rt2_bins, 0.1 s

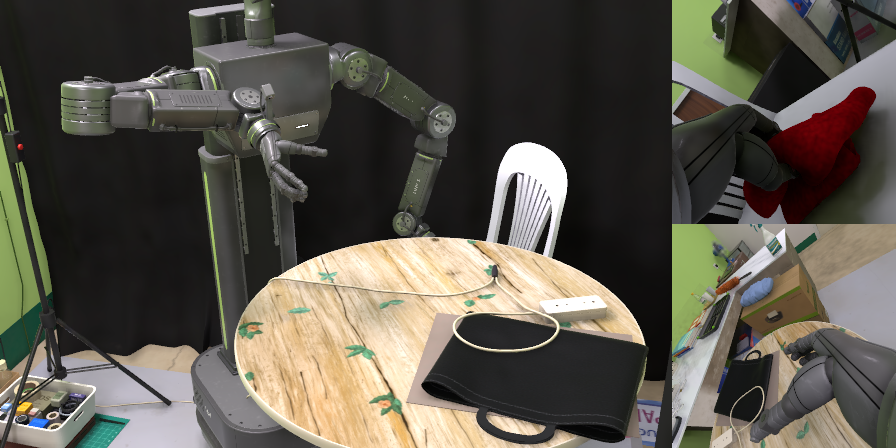R 485 -107 1020, 68 67 -30, 55 -73 -39, 81, tips 13 -10 103, 18 89 104, 3 90 105, -11 90 102, -24 88 86. L 199 427 481, 20 20 -96, -94 -23 -24, 12, tips 11 -25 104, 19 -50 106, 3 -49 107, -11 -42 103, -24 -42 92. Camera 1682 -708 1530, -80 43 -42, 49 87 -4

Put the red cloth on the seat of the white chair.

0 128 128 128 128 128 128 0 128 128 128 128 128 128 128 128 128 128 128 128 128 128 128 128 128 128 128 128 128 253 126 139 136 129 118 132 127 119 131 127 120 130 126 122 129
